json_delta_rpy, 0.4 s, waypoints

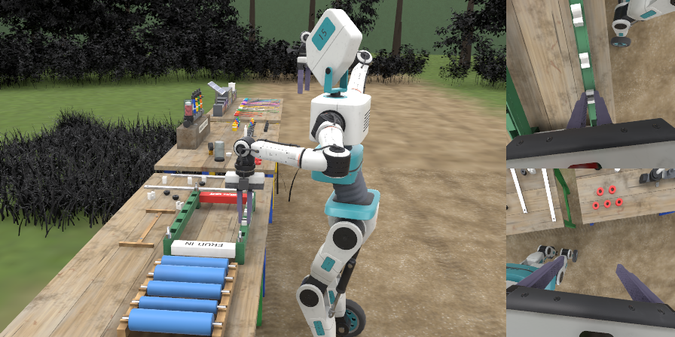R 310 -403 427, 0 0 -100, 0 -100 0, 128. L 253 537 92, 0 0 -100, -96 -28 0, 17. Base. Camera -284 1879 721, 34 -89 -29, -93 -36 1

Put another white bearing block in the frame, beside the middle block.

{"right": {"position": {"x": 0.3, "y": 0.4, "z": 0.0}}, "left": {"position": {"x": -0.1, "y": 0.0, "z": 0.0}, "grip": 0.23}}
